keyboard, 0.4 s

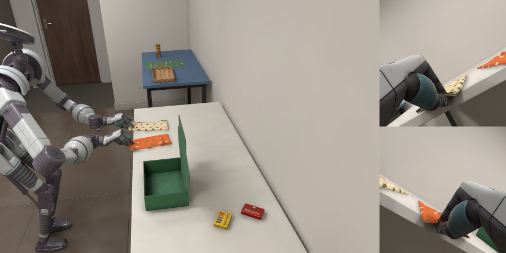R -409 1030 1733, 76 64 11, 63 -77 9, 0, tips 21 48 154, 25 66 156, 9 54 89. L -445 1027 1964, 75 65 11, -64 76 -11, 0, tips 21 -49 154, 24 -68 156, 9 -54 90. Base. Camera 1041, -1 47 88, 100 3 0

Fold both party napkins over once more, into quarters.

R> d18 r35 w3 i6 e4 j9 thumb 0 1 0 index 0 -1 0 middle 0 1 -6 L> d19 r35 w2 k8 q4 j7 thumb 1 -1 -1 index 1 1 -1 middle 0 0 -5
